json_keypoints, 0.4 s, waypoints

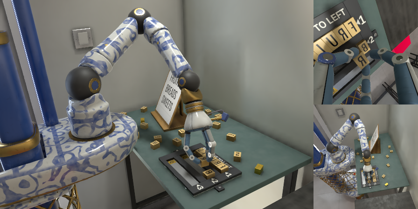R 344 -265 69, -12 -50 -86, -82 -44 36, 28, tips 0 -24 146, 15 9 144, -22 13 147. Base. Camera -68 -804 523, 40 84 -36, 89 -46 -8
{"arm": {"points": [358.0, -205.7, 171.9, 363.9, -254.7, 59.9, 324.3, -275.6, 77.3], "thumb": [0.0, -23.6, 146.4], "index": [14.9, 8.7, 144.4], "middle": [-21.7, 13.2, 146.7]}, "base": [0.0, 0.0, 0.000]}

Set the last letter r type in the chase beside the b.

{"arm": {"points": [357.9, -207.5, 146.3, 357.7, -259.7, 36.9, 330.4, -274.2, 48.9], "thumb": [0.0, -18.8, 144.8], "index": [15.4, 9.1, 144.5], "middle": [-16.8, 6.9, 144.4]}}
